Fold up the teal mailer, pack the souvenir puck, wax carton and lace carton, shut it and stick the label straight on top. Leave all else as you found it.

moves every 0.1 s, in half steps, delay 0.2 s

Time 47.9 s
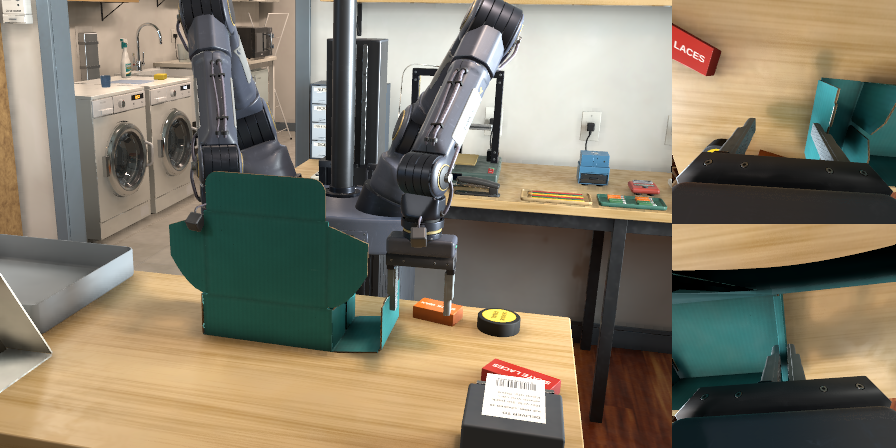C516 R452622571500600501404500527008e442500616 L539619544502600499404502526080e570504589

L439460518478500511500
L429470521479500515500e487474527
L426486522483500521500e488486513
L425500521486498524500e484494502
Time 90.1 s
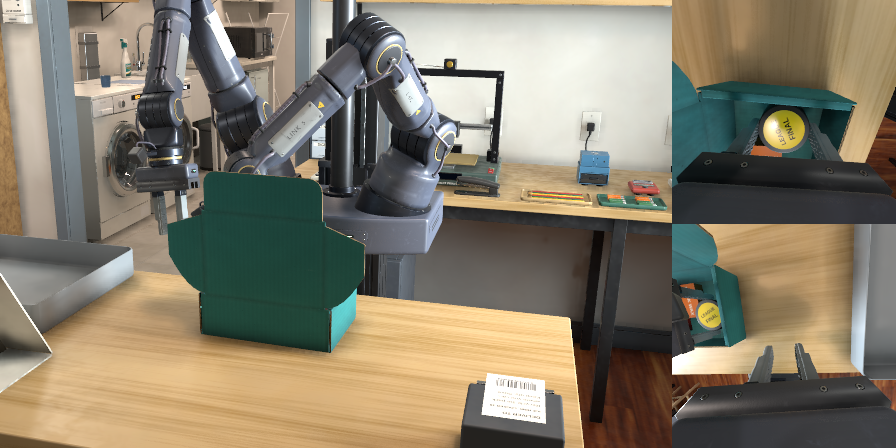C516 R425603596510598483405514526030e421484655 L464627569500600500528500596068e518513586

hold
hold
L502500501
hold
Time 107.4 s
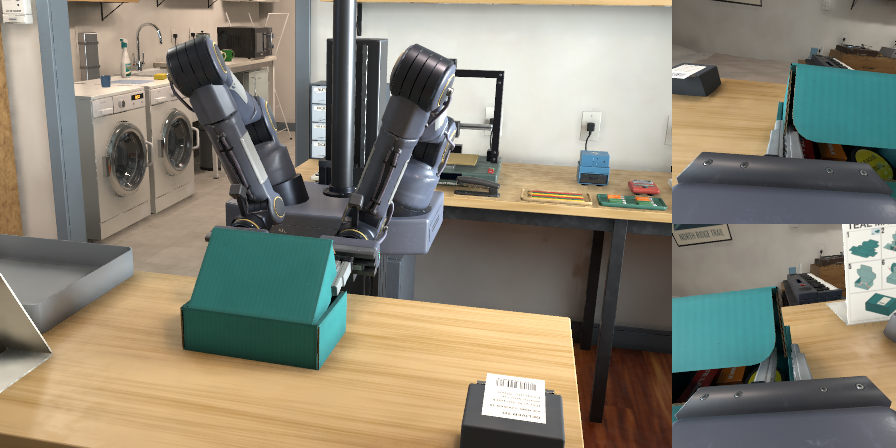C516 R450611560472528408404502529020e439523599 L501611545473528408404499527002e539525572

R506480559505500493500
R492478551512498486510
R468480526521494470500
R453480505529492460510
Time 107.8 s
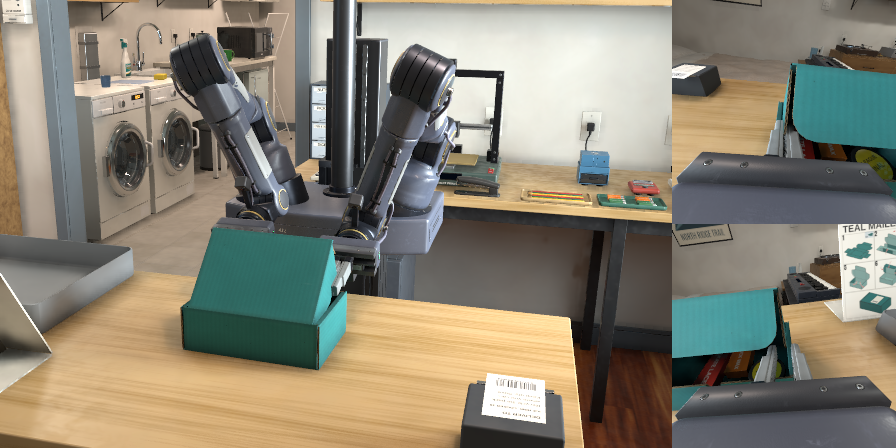C516 R452609566472528408404502529020e440522600 L501611545473528408404499527002e539525572

R453476488534490458500e383392651
R468472478535486462500e417410652
R477470471536484465510e451432633
R485470468535484467500e473456604
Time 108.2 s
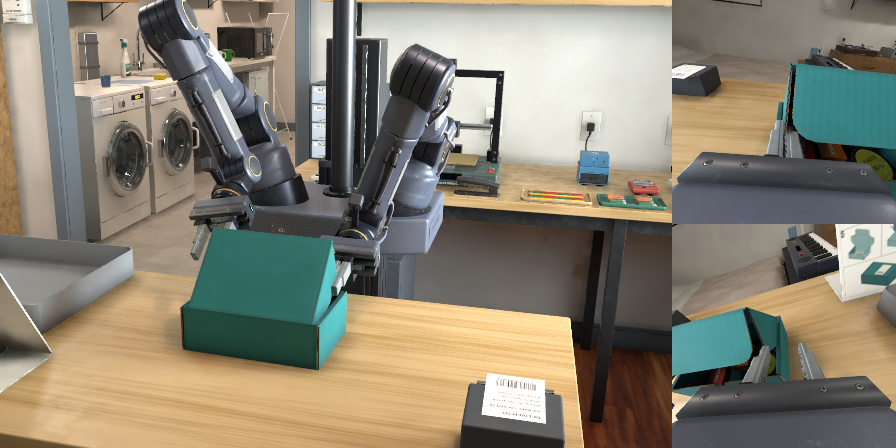C516 R445604570487551415406522527040e420503621 L501611545473528408404499527002e539525572

R487466467538482466510e480476572
R491468464540480464500e484492539
R498468462543478463508e487506501
R527482466548476467500e502518458
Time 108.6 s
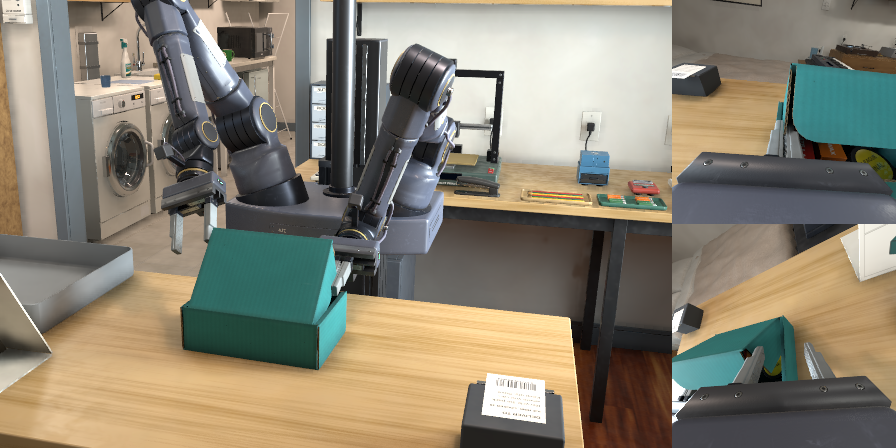C516 R440598563512571431411538524060e413492644 L501611545474528408404499527002e539525572

R551500469550474477500 L499500502
R558518485538478485500
R543526505523486492500 L502500501499500502518
R523520513510494497500 L501498503
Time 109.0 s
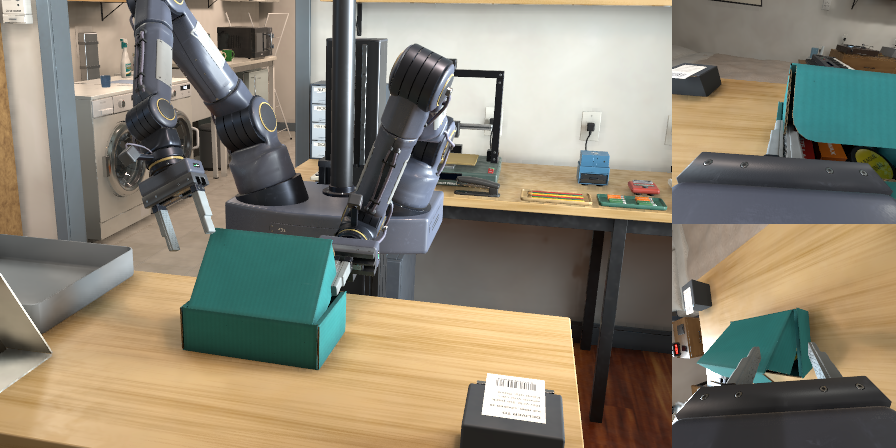C516 R444594554538584461417550525068e413495638 L501611545474528407404499527002e539525572

R510508508503498499503
hold
hold
L505494519
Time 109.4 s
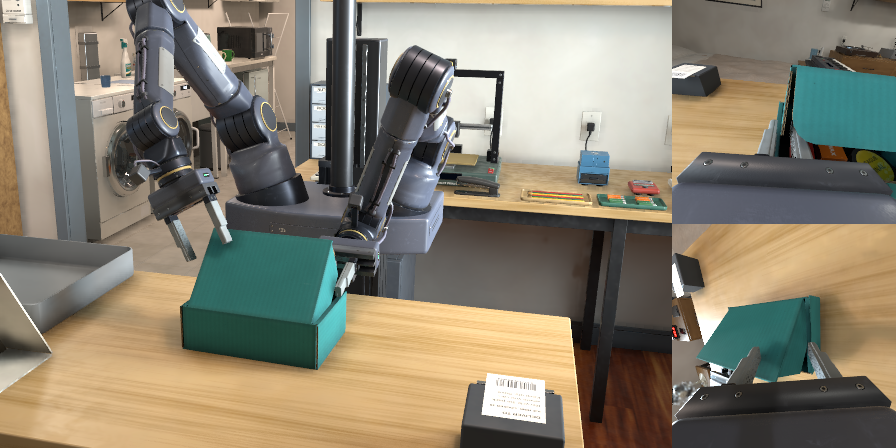C516 R450598555544586472417550525068e414498631 L501611545473527407404499527020e539525572

L513486542
R502502505 L516478562505502498500
L516470571510502496489
L508462570520500493500
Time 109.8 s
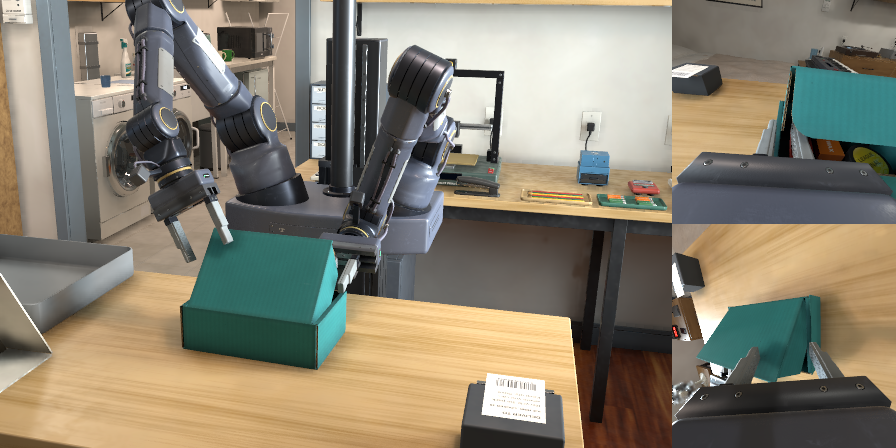C516 R450598555544586472417550525071e414498631 L502610549474527407404499527020e538525572

R502500505 L496456563533500487480
R502502505 L467464534540500486500
L439476506539500488500e543406580
R501502503 L438494483531502493500e524456542
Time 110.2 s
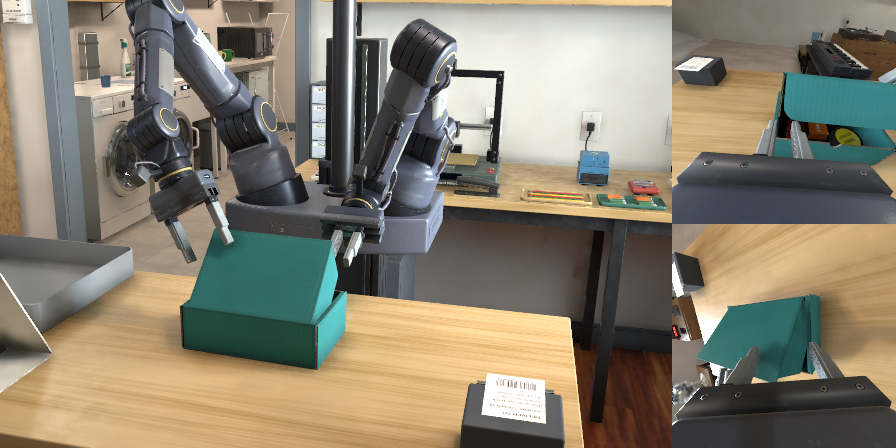C516 R450598555544586472417550525071e414498631 L504602562475542413404500528020e541511580

R501502503 L458514475518502499500e506496502
R503508510 L483528478e489522478
R506518517 L496536490e483532472
R507522520 L500534496e484534470
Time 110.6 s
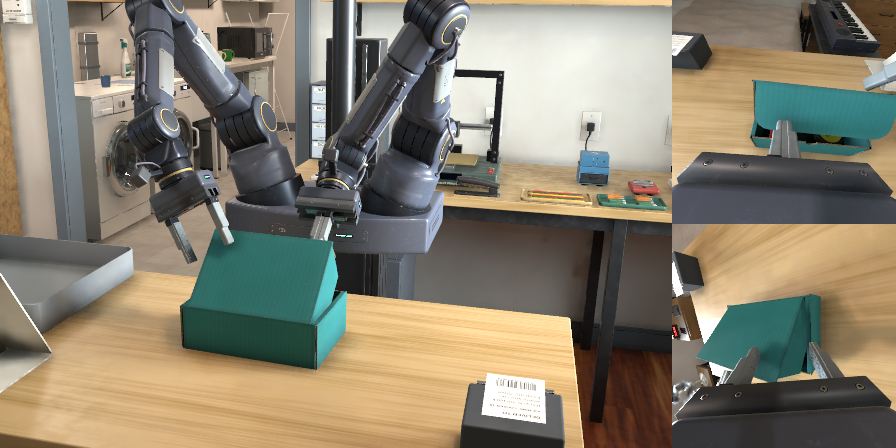C516 R450599556544585472417550525071e414498631 L493601561478561424404500528000e546500589

R507524520 L501534496
R506524517 L501532498
R505524515 L502528501
R503524514 L502518505
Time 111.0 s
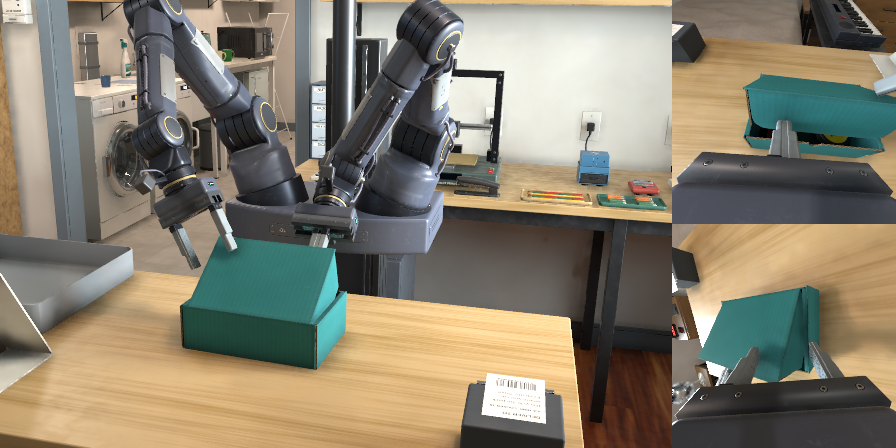C516 R451603559544585472417550525071e413499631 L492609559477561424404499528000e542506583

R504522512 L503506510
R502524512 L504502512
R502524512 L505500515
R503526510 L515488517501498503500
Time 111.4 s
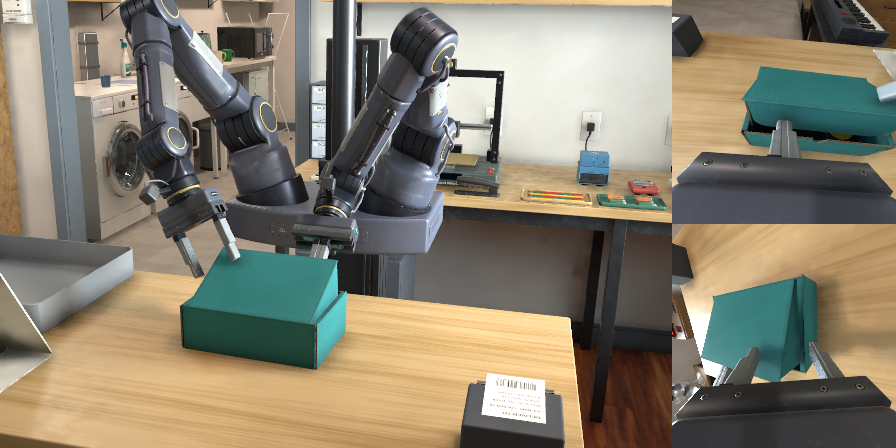C516 R452608561544585472417551525071e411501630 L493613560477561424404499528000e540510581

R503528508 L526474515501494507510
R501530507 L543470496506484517509
R501528507 L552474472510476530515
R502528505 L561476456511470537500
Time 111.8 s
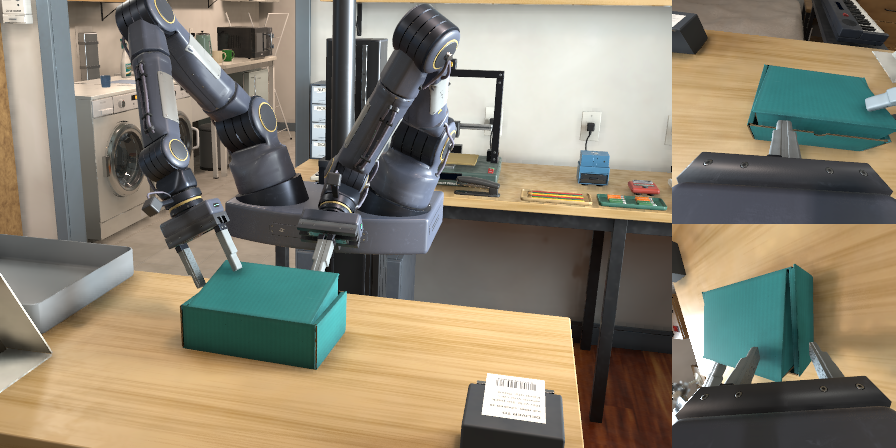C516 R452613563544585472417551525071e410504628 L495611562477561424404498527000e542508582

R503526503 L563476452510468539511
R501522503 L557476456509472536500e589486530
R501516503 L550480462509476532500e576490531
R500508500 L531488476505484519500
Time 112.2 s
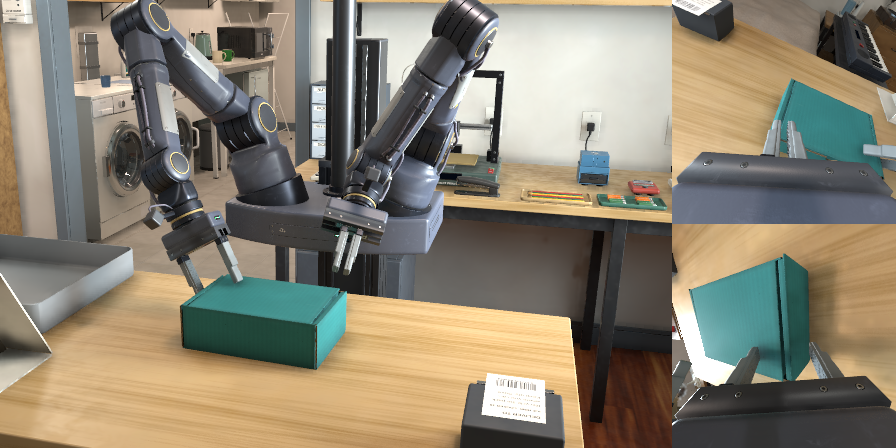C516 R452619564544585472417551525071e408508625 L507605555478562424404473506015e560503587

hold
hold
L499498502
R501504503501500503497 L502498501500500500500
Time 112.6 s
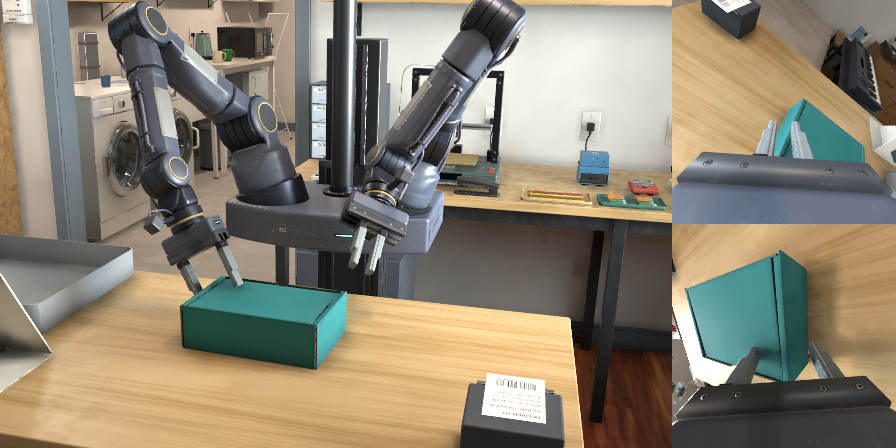C516 R452621564545585472418551524071e407509624 L514603549478561424410458493020e571502591

R500486500503502503497 L511498494507494509500
R500464500504504501494 L524496484514486523503
R501454496507512499500 L534492475520480532500
R498466495516522493495 L537492472523476535505
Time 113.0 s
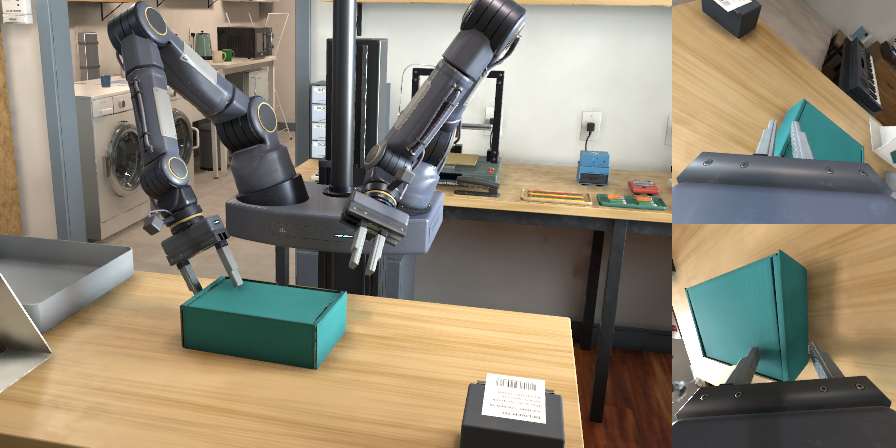C516 R452620564545585473418551525071e407509624 L515603548477562425411456490020e572501592

R496478490521530491500 L539492468524476538500
R496486490522532489496 L538494470522476537500
R497486492522534489500 L542494465521476539500
R495488491522534487495 L543494463521476539503
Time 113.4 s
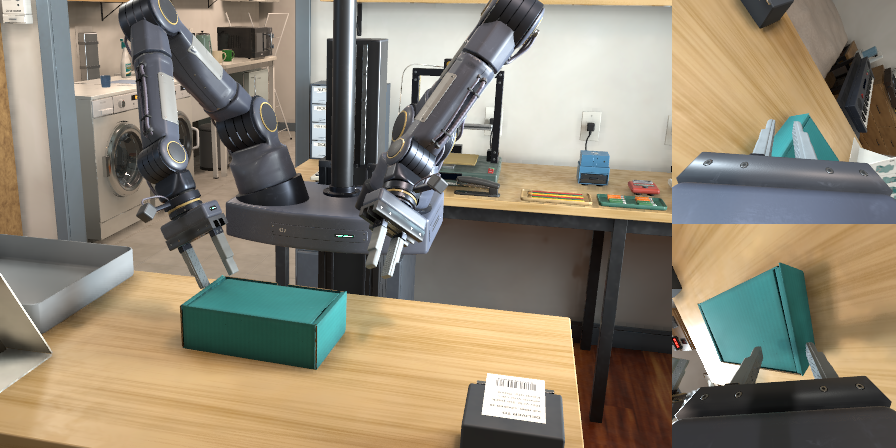C516 R452613562544586475424551541062e412503626 L522602542473568431427439469025e582499600

R496488490522534487500 L552498452517474537500
R496490488522536487496 L561502440512474535500
R498490488522536487500 L565510429500478526500
R496488490525536486496 L568516422489480517500
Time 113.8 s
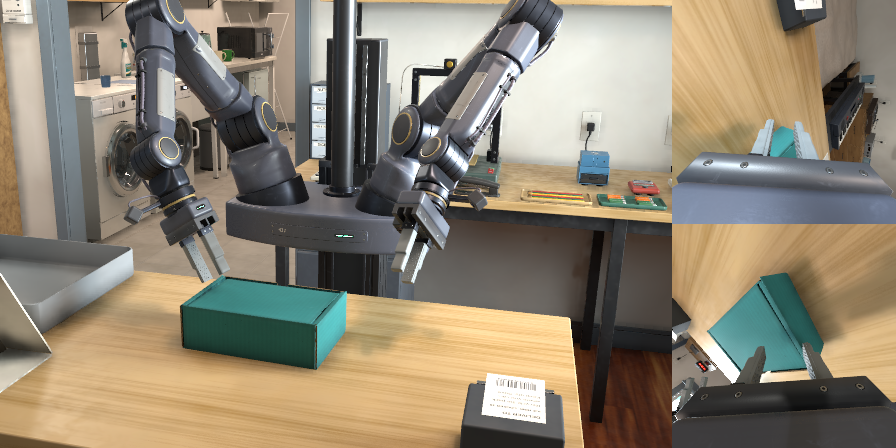C516 R451611560546586478440548564053e416502625 L530601535467569436450429450028e592502604

R496488490525536486500 L567520419483482510500
R496488490524536488495 L570520418479482509500
R496488490522536487500 L570520416479482509500
R496488490522536487496 L572522417480480507500
